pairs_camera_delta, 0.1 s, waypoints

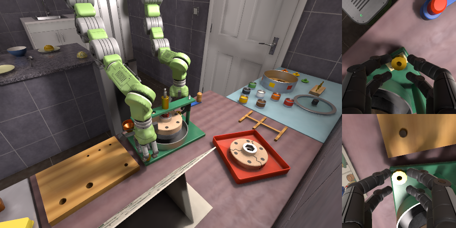R -97 153 689, -1 80 60, -51 -52 69, 27, tips 18 -21 147, 18 22 146, -18 21 147, -18 -21 146. L 38 -23 931, -1 80 60, 100 0 1, 27, tips 19 21 147, 18 -22 146, -18 -21 147, -18 22 147. Base. Camera 590, 1 -80 -59

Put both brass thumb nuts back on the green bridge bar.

R: position x=+0 y=+8 z=+6 rotation rx=+0.6 ry=-0.1 rz=-0.7 grip=+1 thumb thumb_x=+0 thumb_y=+0 thumb_z=+0 index index_x=+0 index_y=+0 index_z=+0 middle middle_x=+0 middle_y=+0 middle_z=+0 ring ring_x=+0 ring_y=+0 ring_z=+0 | L: position x=+0 y=+7 z=+5 rotation rx=-0.1 ry=-0.4 rz=+0.1 grip=+1 thumb thumb_x=+0 thumb_y=+0 thumb_z=+0 index index_x=+0 index_y=+0 index_z=+1 middle middle_x=+0 middle_y=-1 middle_z=+0 ring ring_x=+0 ring_y=+0 ring_z=+0 | base forward=+0 left=+0 turn_left=+0.0
